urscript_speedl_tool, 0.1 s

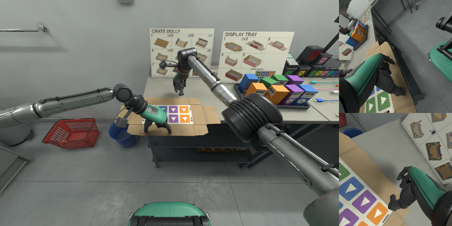R 50 402 509, 9 94 -34, -23 35 91, 32, tips 15 14 108, 16 79 109, 6 43 74, -10 40 66, -22 39 60. L -49 419 274, -2 100 0, -100 -2 1, 61, tips 15 5 124, 15 -98 125, 6 -44 74, -10 -40 66, -21 -39 60. Base. Head 0 38. Camera 437, 0 74 67, 100 0 0

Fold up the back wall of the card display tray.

speedl(in_tool([-0.003, 0.013, 0.057, 0.00, 0.00, 0.00]), a=5) # right
rq_move(170) # right
set_thumb([0.000, 0.000, 0.000]) # right
set_index([0.000, 0.000, 0.000]) # right
set_middle([0.000, 0.000, 0.000]) # right
set_ring([0.000, 0.000, 0.000]) # right
set_little([0.000, 0.000, 0.000]) # right
speedl(in_tool([-0.001, -0.005, 0.037, 0.00, 0.00, 0.00]), a=5) # left
rq_move(93) # left
set_thumb([0.000, 0.000, 0.000]) # left
set_index([0.000, 0.000, 0.000]) # left
set_middle([0.000, 0.000, 0.000]) # left
set_ring([0.000, 0.000, 0.000]) # left
set_little([0.000, 0.000, 0.000]) # left
set_base([0.000, 0.000, 0.00])
set_head([0.00, 0.00])
